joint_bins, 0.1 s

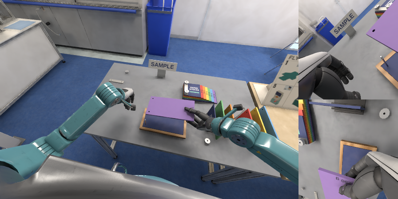R joints 27 49 -55 119 -134 40 3, 432 -87 164, 58 81 -5, -5 -2 -100, 0, tips 15 37 124, 21 51 126, 4 54 125. L joints 16 27 -28 116 10 -81 35, 447 196 110, 0 0 -100, -100 1 0, 29, tips 15 -25 125, 21 -69 125, 4 -69 126. Torso joints 438. Base. Camera 104 16 637, 60 13 -79, 21 -98 0

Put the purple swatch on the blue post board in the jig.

127 123 125 121 125 123 122 0 128 128 128 128 128 128 128 128 128 128 128 128 128 128 128 128 78 128 128 128 128 128 128 128 128 128 128 128 128 128
